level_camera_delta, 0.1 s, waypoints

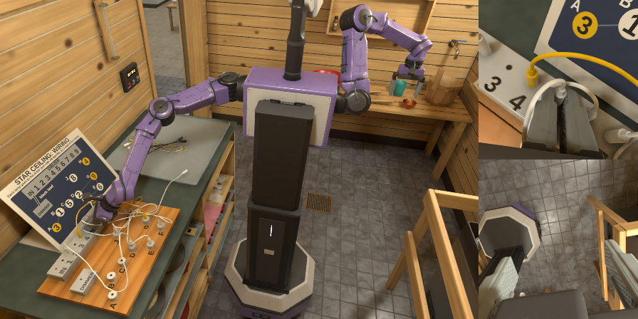R 731 661 1324, 0 100 0, 97 0 -24, 94. L -553 943 801, -71 69 -17, -22 1 97, 11. Base. Camera 1023, 0 62 79, 100 -1 0

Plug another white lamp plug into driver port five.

R501501501500500500500 L500500501501500500489 B500500500
